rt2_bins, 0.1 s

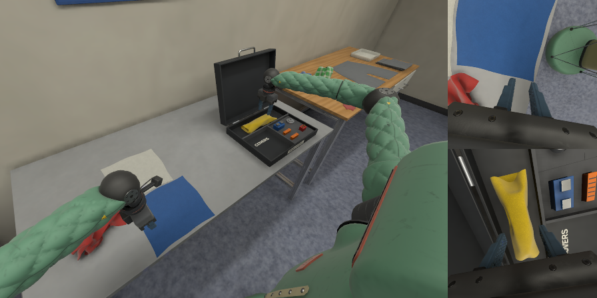R 799 -655 118, 0 1 -100, -100 1 0, 60. L 552 190 152, 0 -13 -99, -100 1 0, 27. Base. Camera 181 222 772, 54 -49 -69, -65 -76 4

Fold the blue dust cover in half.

0 120 143 131 131 128 128 134 130 128 128 128 128 128 193 128 128 128
